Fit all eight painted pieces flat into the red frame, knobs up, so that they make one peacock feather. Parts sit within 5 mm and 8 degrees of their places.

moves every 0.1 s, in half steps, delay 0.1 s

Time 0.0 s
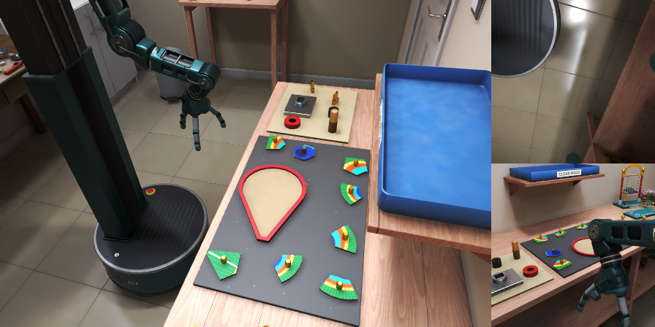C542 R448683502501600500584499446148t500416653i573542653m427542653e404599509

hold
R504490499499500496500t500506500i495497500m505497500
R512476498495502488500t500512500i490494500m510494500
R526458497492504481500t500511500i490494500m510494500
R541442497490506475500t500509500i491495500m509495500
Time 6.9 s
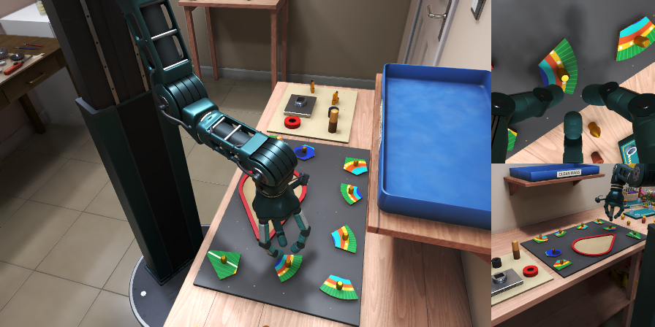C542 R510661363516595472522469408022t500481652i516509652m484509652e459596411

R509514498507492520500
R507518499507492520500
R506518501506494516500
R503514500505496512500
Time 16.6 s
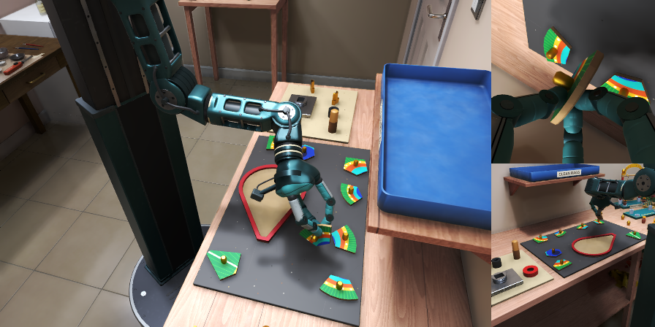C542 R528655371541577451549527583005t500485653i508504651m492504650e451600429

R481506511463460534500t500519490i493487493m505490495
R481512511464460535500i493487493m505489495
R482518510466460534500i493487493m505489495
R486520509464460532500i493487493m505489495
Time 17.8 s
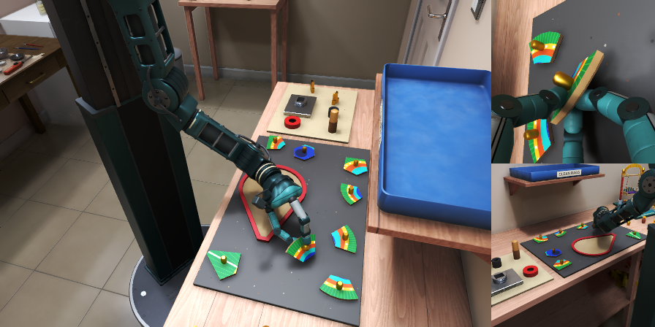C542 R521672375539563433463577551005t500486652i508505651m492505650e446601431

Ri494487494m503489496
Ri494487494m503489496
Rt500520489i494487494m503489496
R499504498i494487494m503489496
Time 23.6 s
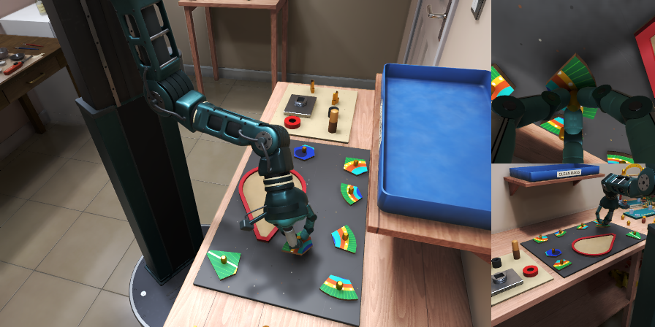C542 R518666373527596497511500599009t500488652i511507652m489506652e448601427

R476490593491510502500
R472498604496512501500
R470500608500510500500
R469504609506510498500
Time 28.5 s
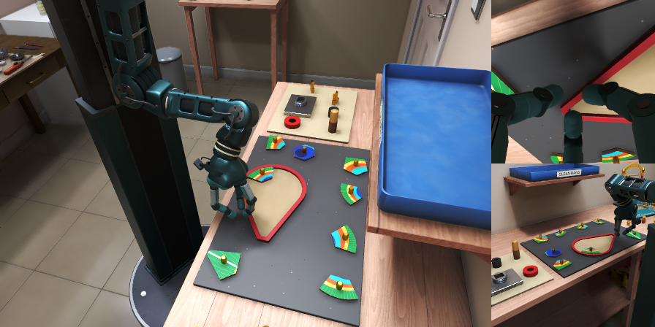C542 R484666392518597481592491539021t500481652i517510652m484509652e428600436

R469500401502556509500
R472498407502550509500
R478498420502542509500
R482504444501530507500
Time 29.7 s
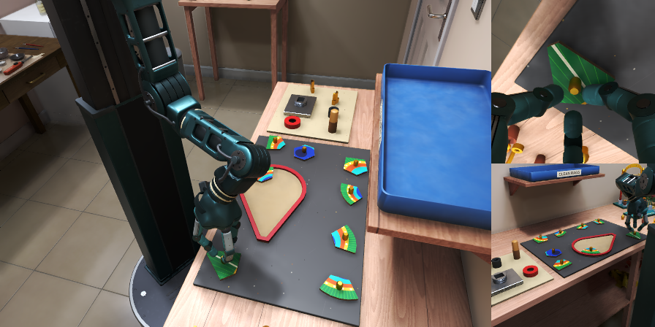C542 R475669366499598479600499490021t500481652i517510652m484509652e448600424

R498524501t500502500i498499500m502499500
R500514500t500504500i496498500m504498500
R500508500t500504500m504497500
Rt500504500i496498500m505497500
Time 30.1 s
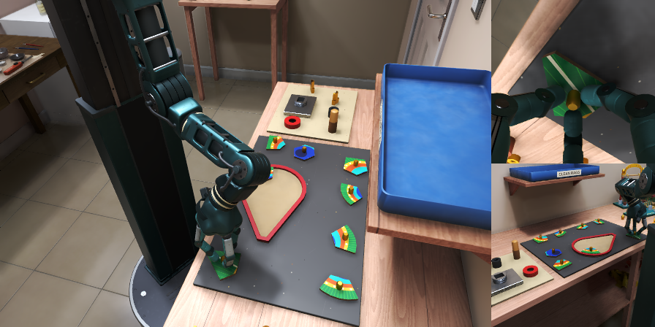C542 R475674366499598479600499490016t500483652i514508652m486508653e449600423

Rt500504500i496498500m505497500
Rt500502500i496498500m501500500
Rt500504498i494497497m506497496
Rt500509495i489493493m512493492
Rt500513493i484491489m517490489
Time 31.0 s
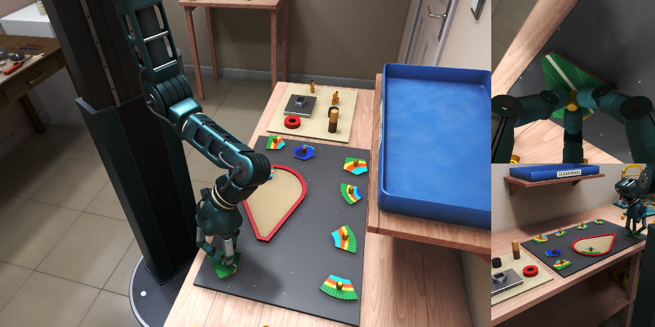C542 R475673366499598479600499490009t500487652i511506652m490506652e449600423

R500460503496496498500
R504456507495486497500
R509460514495476494500
R515476521493462495500
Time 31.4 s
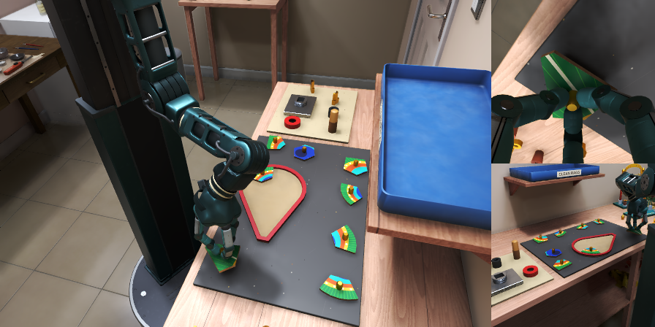C542 R475666367501597477600497494009t500487652i511506652m490506652e446601426

R522490526493448498500
R524498529494440499500
R526500531493438501500
R527502532493436504500
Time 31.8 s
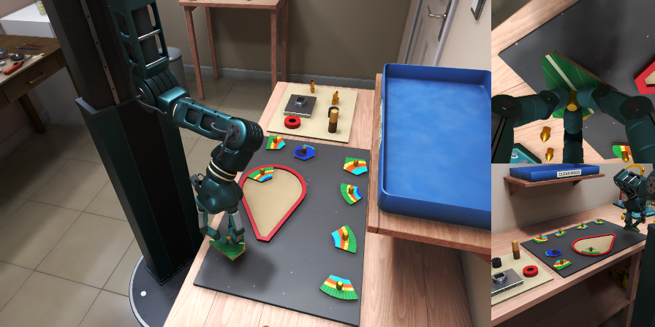C542 R479663372511596475596496528009t500487652i511506652m490506652e439601433

R528502531492436506500
R528500531494438508500
R528498531494438508500
R528498531494438508500
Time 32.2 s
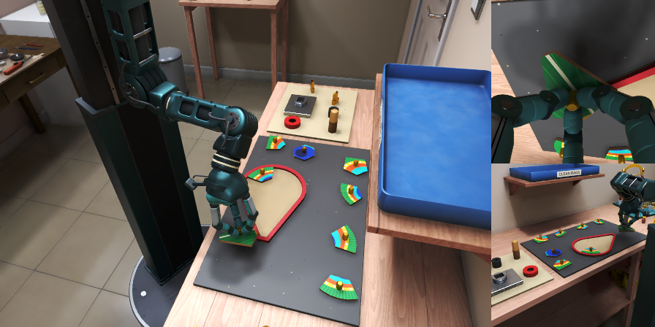C542 R485663378518596477574502567009t500487652i511506652m490506652e432600437

R528498531495438509500
R528500531498438510500
R528500531501436510500
R527502529503438510500i486491491m515491491
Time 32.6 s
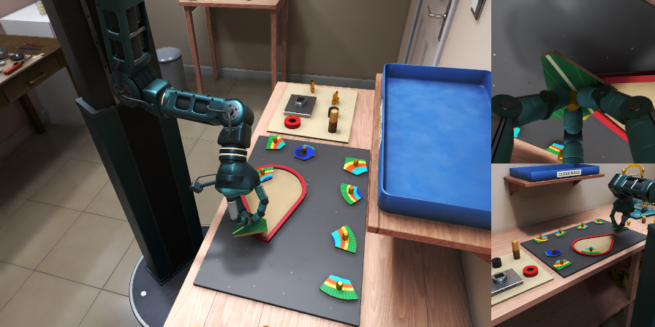C542 R491662385520596483537509592009t500487652i511506652m490506652e426600438

R529502528506438511500
R529502525509442508500
R526502522511446507500
R520512517509456505500
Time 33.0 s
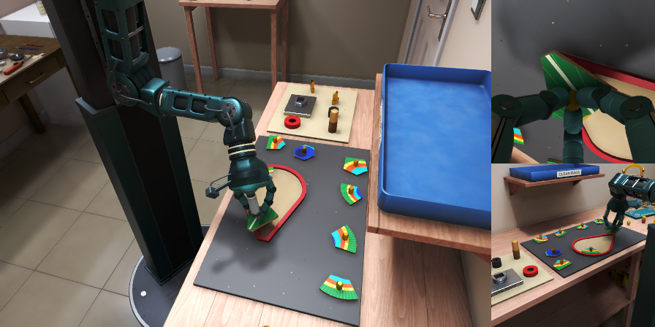C542 R497663391518598495494506600009t500487652i511506652m490506652e426599438

R514524514508466504500
R508530509507478502500
R505528506504486499500
R503518503502494499500
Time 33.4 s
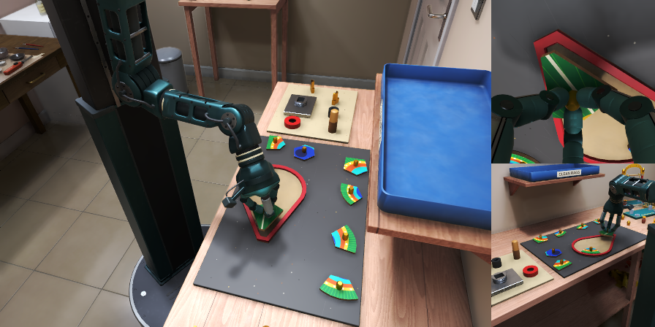C542 R500667395515599505469500595009t500487652i511506652m490506652e428600438

hold
hold
hold
R497504500
R498508501i486491491m514490491
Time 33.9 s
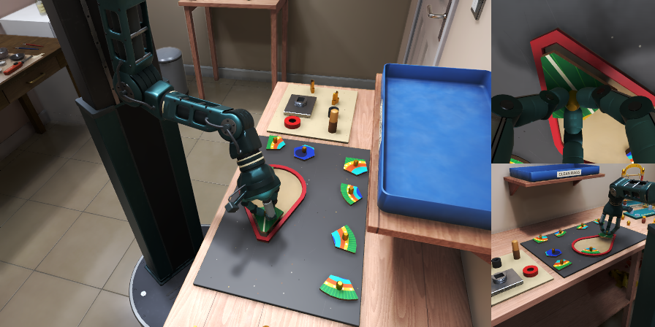C542 R501669395515599506466499594009t500487652i511506652m490506652e428600438

R498512501i486491491m514490491
R500510500i486491491m514490491
R499510496t500512494i486491491m514490491
R498508494t500509496i489493494m511492494
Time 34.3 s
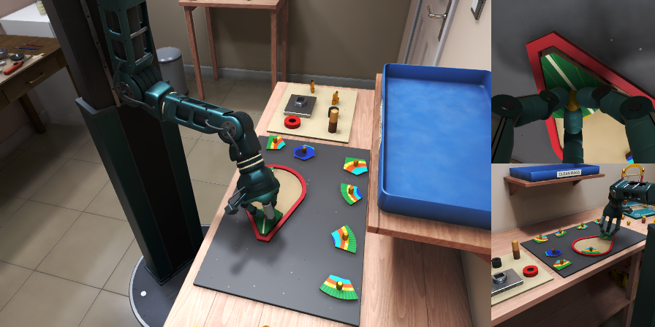C542 R500671395515599507466499594009t500487652i511506652m490506652e429600438

R499506496t500503499i496498498m504497498
Rt500499500i501500500m499500500
Rt500499500
R500496500t500498500i501501500m499501500
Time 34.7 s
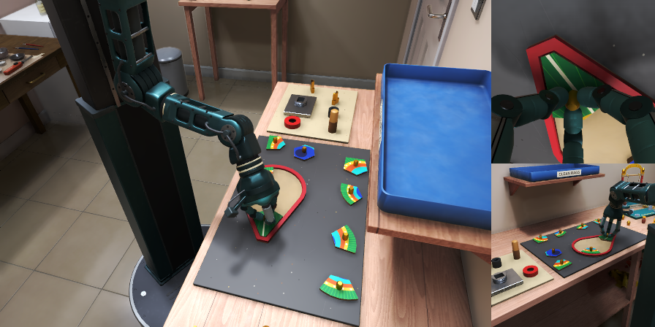C542 R500673395515599507466499594011t500486652i512507652m489507653e429600438

Rt500498499i502501499m498501499
Rt500497499i503502499m497502499
Rt500498500i502501500m498501500
Ri502501501m497502501
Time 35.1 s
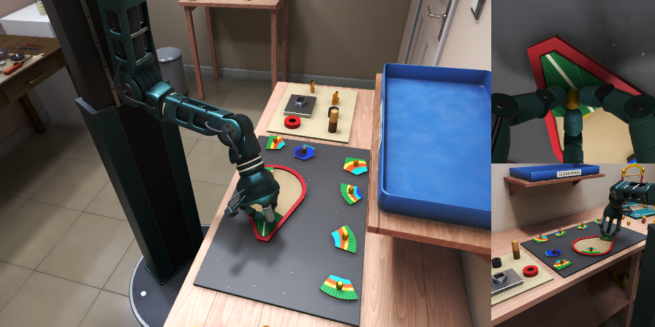C542 R500672395515599506466499594016t500483651i514508652m487508652e429600438

R500498500t500499501
R500490500i501501500
R500480500
R500472500
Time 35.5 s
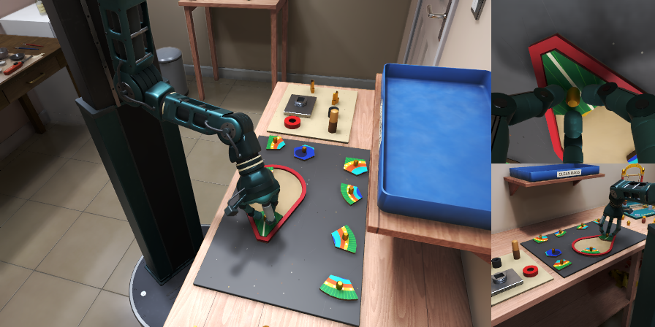C542 R500671395515599506466499594021t500481652i516509652m484509653e429600438

R504472499497502500500
R517482496492506496500
R534492490486510493500
R558496483483518488500
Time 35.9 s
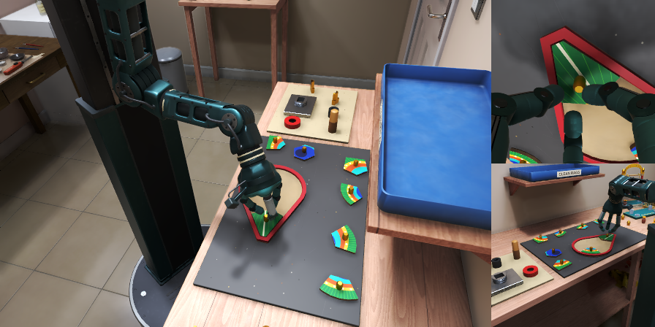C542 R503666394517598502469503595021t500481652i516509652m484509653e428600438

R580498475482524484500
R599498469487528485500
R607498466494530487500
R610498463501530492500
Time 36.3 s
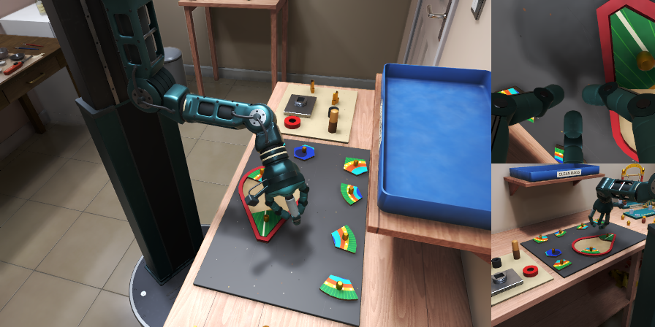C542 R520666388526596488487515598021t500481652i516509652m484509653e438601433

R607498463506528495500
R595498468506524498500
R575500474503522500500
R550506485500514500500
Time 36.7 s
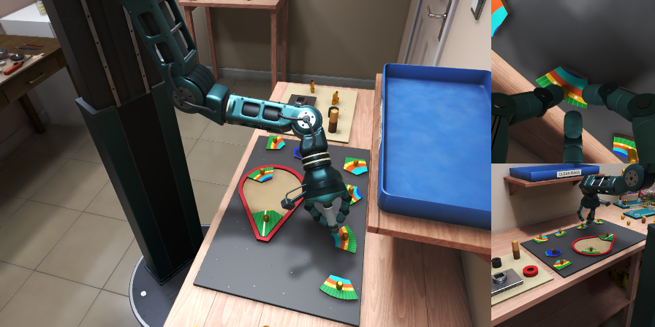C542 R541666381527595486506513599021t500481652i516509652m484509653e462598425

R529510491500508500500
R512510495500504500500
hold
R500500500
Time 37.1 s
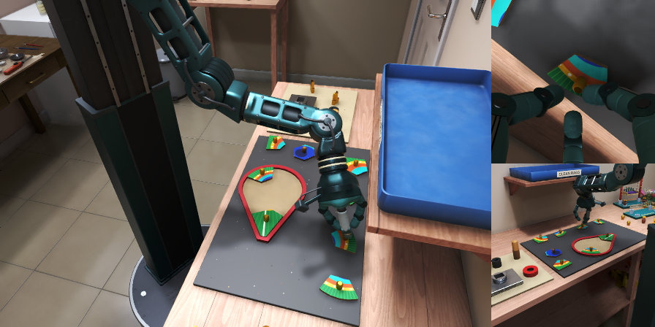C542 R546667379525595484512513598021t500481652i516509652m484509653e473594423

hold
R500502500
R500514500
R500526500
R498530501
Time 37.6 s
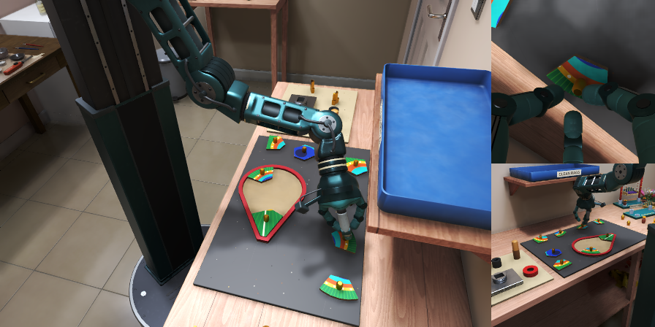C542 R546669379525595484512513598021t500481652i516509652m484509653e474594422

R500524500t500503500i498499500m503498500
R500514500t500505500i496498500m505497500
R500506500t500505500
R500504500t500505500i496498500m505497500
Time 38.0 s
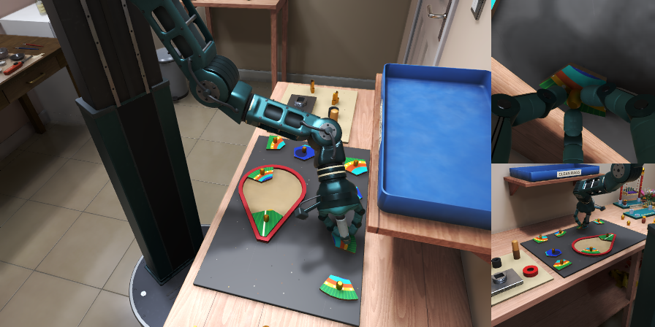C542 R546673379526595484512513598015t500485653i514508652m487508653e476593422

R500502500t500505500i496498500m505497500
Rt500503498i497498498m504497497
Rt500507495i491495494m510494493
Rt500512493i485491490m516491489
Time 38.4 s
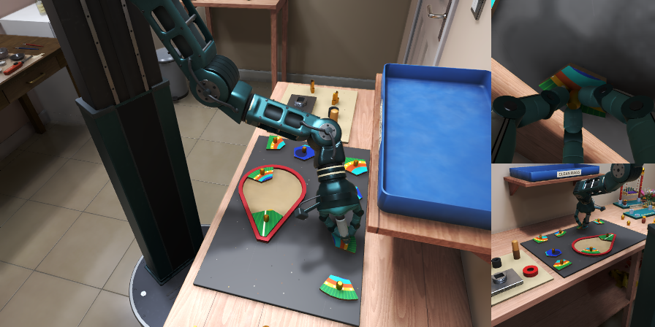C542 R546673379526595484512513598011t500487653i513507652m489507653e476593422

Ri485491491m516491490
R500498500t500512494
R500492500
R500484500
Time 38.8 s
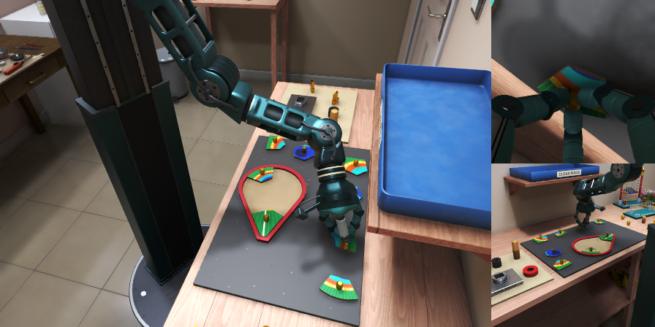C542 R546673379525595484512513598009t500488652i512507651m490506652e476593422

R500470500
R498460501502502499500
R492458506503512497500
R483462511507524496500
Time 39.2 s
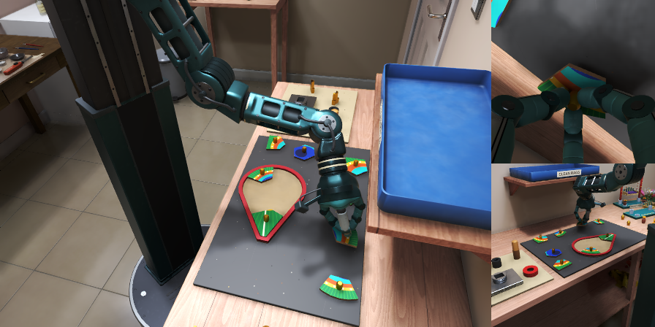C542 R546667379526595485513512598009t500488652i512507651m490506652e473594423

R477474519512538493500
R469488526515548487500
R465496529518556485500
R460496530520560483500
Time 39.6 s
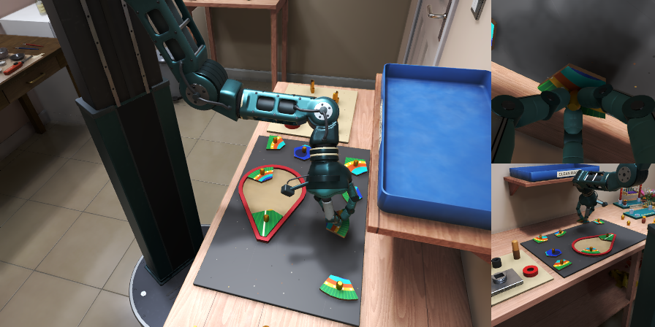C542 R541662384528595485541502591009t500488652i512507651m490506652e470596424

R460494530520560483500
R460494533520560483500
R462492532520560483500
R462492532522558482500
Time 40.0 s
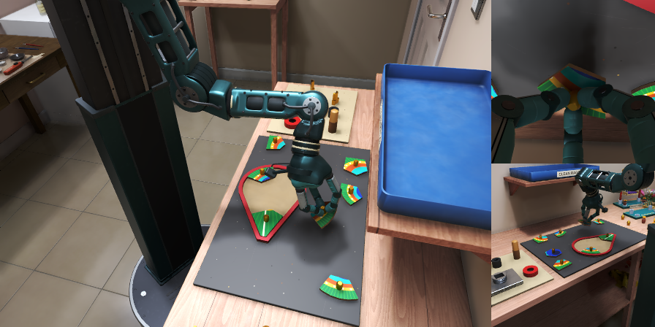C542 R533661390534593485575483564009t500488652i512507651m490506652e464598426

R462492532522558479500
R460492530523558481500
R460492530524558482500
R460492530526558481500
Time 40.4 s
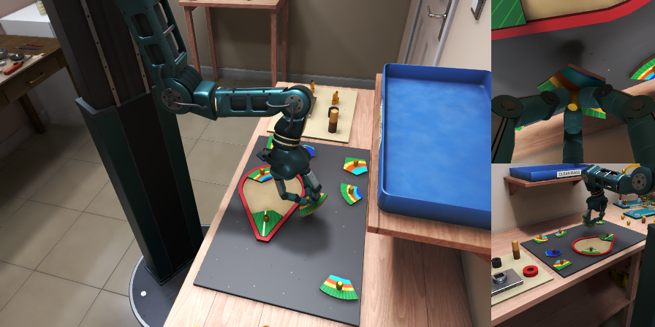C542 R525659397540590484590465525009t500488652i512507651m490506652e455600428

R462494532527556483500
R462496532528556484500
R462496529531556484500
R462496529533556486500
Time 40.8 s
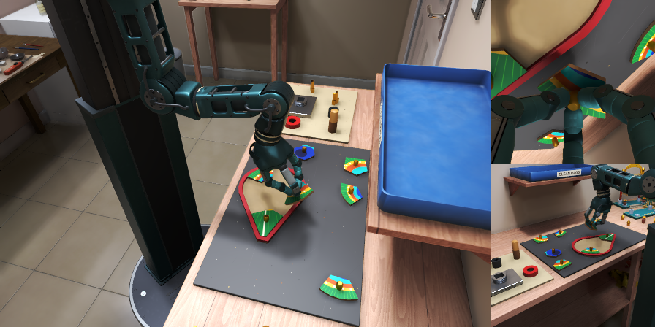C542 R517658404544588484586453481009t500488652i512507651m490506652e445601430

R462498529535556492500
R463500531534554497500
R465502529535554502500
R466504528535554505500
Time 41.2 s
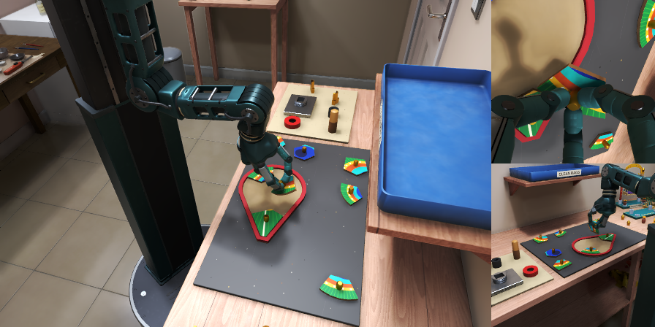C542 R509658410543589488568459439009t500488652i512507651m490506652e437601433

R466506528535554507500
R466506528535554510500
R468508527533554517500
R471508524532552523500
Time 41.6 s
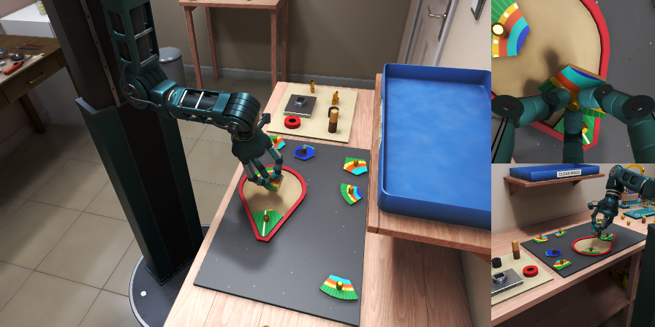C542 R502659416534594495539481410009t500488652i512507651m490506652e433600436

R474510525528550531500
R477510522525548536500
R480508519519544541500
R483508517515538543500
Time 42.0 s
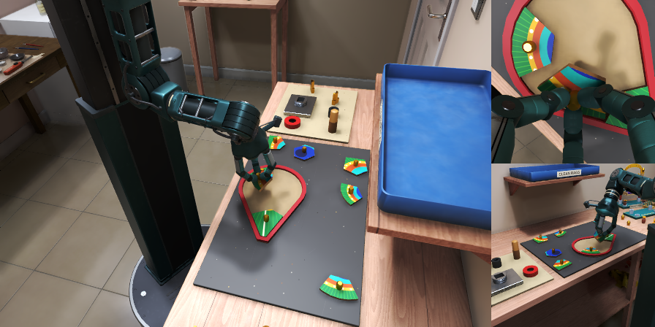C542 R496661421512599506506505400009t500488652i512507651m490506652e434601436

R486520514510528541500
R491534510508520535500
R497536505503512526500
R498530501501506517500
